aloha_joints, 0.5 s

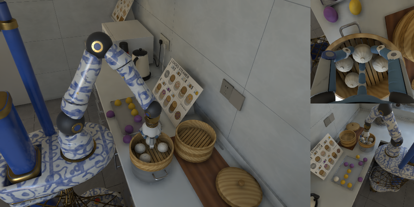R joints -23 25 -45 130 48 43 -11, 403 -40 142, 6 22 -97, 68 -73 -12, 46, tips 0 -30 147, 27 15 147, -27 15 146. Torso joints 580. Base. Camera 121 -741 968, 31 72 -62, 93 -37 3
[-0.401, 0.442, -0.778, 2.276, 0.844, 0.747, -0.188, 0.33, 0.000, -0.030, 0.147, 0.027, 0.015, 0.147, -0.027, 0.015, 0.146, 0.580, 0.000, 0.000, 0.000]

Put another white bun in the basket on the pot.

[-0.385, 0.459, -0.756, 2.280, 0.875, 0.731, -0.215, 0.36, 0.000, -0.033, 0.147, 0.030, 0.017, 0.147, -0.030, 0.017, 0.147, 0.580, 0.000, 0.000, 0.000]
